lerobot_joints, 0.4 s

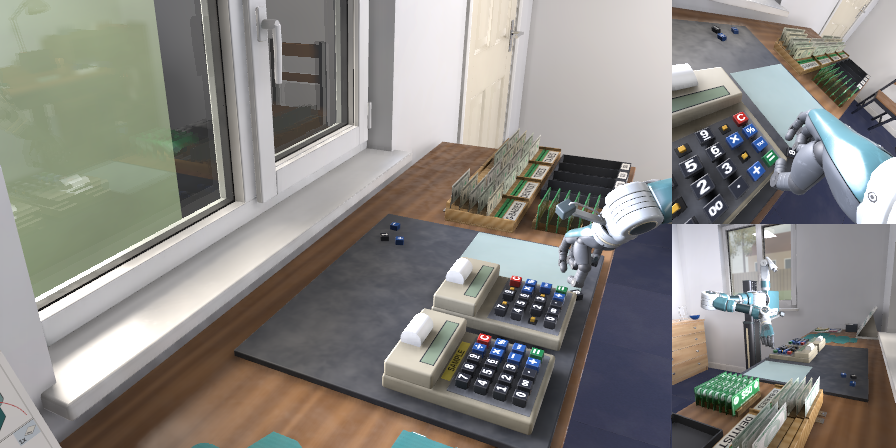R joints 84 111 -104 141 37 -74 109, 320 -417 825, 16 9 -98, 44 -90 -1, 18, tips 17 24 107, 17 70 108, 6 44 74, -10 40 66, -21 39 59. Torso joints 591. Base. Camera 224 684 1413, 43 -80 -42, -88 -47 -1
{"j1.pos": 83.7, "j2.pos": 111.1, "j3.pos": -103.8, "j4.pos": 141.1, "j5.pos": 37.0, "j6.pos": -73.9, "j7.pos": 109.4, "grip.pos": 19, "thumb_x.pos": 16.7, "thumb_y.pos": 23.8, "thumb_z.pos": 106.6, "index_x.pos": 16.9, "index_y.pos": 70.0, "index_z.pos": 107.6, "middle_x.pos": 6.2, "middle_y.pos": 43.8, "middle_z.pos": 73.8, "ring_x.pos": -10.1, "ring_y.pos": 40.0, "ring_z.pos": 66.1, "little_x.pos": -21.0, "little_y.pos": 39.4, "little_z.pos": 59.4, "t1.pos": 591.3, "forward.pos": 0.0, "left.pos": 0.0, "turn_left.pos": 0.0}

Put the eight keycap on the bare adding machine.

{"j1.pos": 80.1, "j2.pos": 121.1, "j3.pos": -110.9, "j4.pos": 132.8, "j5.pos": 30.9, "j6.pos": -44.0, "j7.pos": 95.7, "grip.pos": 19, "thumb_x.pos": 16.7, "thumb_y.pos": 23.8, "thumb_z.pos": 106.6, "index_x.pos": 17.0, "index_y.pos": 69.6, "index_z.pos": 107.7, "middle_x.pos": 6.2, "middle_y.pos": 43.4, "middle_z.pos": 73.0, "ring_x.pos": -10.2, "ring_y.pos": 39.8, "ring_z.pos": 66.1, "little_x.pos": -20.8, "little_y.pos": 39.5, "little_z.pos": 59.2, "t1.pos": 591.4, "forward.pos": 0.1, "left.pos": 0.1, "turn_left.pos": 0.0}
